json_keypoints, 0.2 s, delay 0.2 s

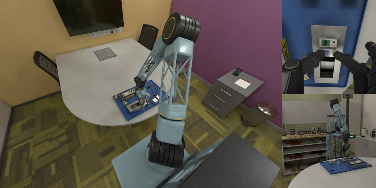R 554 -187 828, 0 1 -100, -100 1 0, 21, tips 0 -23 176, 30 94 176, 0 21 178, -30 95 176. Camera 5 161 1656, 56 -36 -75, -54 -84 0
{"arm": {"points": [554.8, -188.0, 948.2, 574.5, -187.0, 828.1, 533.8, -186.7, 828.3], "thumb": [0.0, -23.0, 175.8], "index": [30.3, 94.5, 176.0], "middle": [0.0, 20.9, 178.1], "ring": [-30.3, 94.5, 176.0]}}

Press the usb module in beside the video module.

{"arm": {"points": [554.3, -186.5, 930.9, 566.1, -186.3, 810.8, 540.6, -186.2, 811.0], "thumb": [0.0, 6.8, 161.1], "index": [30.3, 94.4, 176.1], "middle": [0.0, -23.1, 152.2], "ring": [-30.3, 94.4, 176.0]}}
